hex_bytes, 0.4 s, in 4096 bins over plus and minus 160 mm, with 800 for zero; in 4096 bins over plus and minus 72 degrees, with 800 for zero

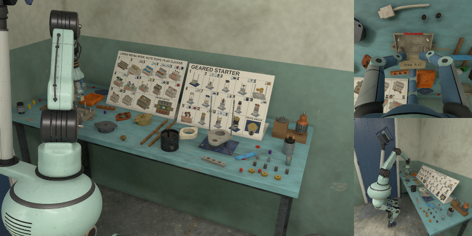R -489 667 1594, 1 100 -1, -58 1 81, 34, tips 0 -25 146, 21 11 146, -24 13 147. Base. Camera 783, 1 44 90, 100 -1 0

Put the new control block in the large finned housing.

7FF803850800800800DF67FA80C7FC7D37E97E88167F47F8800800800
